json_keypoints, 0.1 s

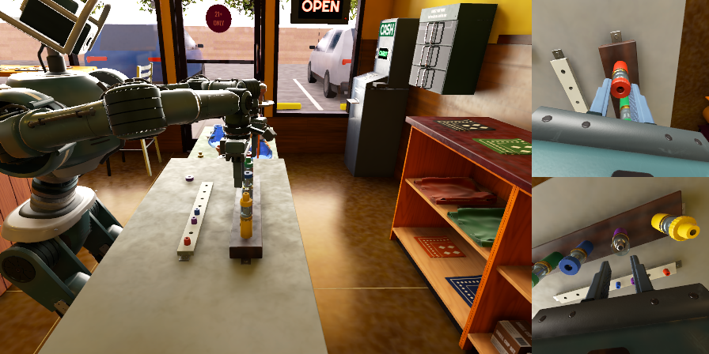R 484 -75 149, 1 0 -100, -10 -99 0, 31. L 504 175 140, 0 0 -100, 93 -38 0, 28. Base. Camera 530 -881 506, 3 92 -40, 100 -2 2
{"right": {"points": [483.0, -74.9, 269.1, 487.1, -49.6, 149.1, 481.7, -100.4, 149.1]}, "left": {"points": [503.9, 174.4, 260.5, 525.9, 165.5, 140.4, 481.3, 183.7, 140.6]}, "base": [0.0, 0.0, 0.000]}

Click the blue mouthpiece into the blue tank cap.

{"right": {"points": [452.1, -62.0, 255.2, 454.7, -36.6, 135.2, 450.7, -87.5, 135.2]}, "left": {"points": [503.8, 174.3, 259.5, 517.4, 159.0, 139.4, 489.7, 190.1, 139.5]}, "base": [-0.1, -0.1, 0.000]}
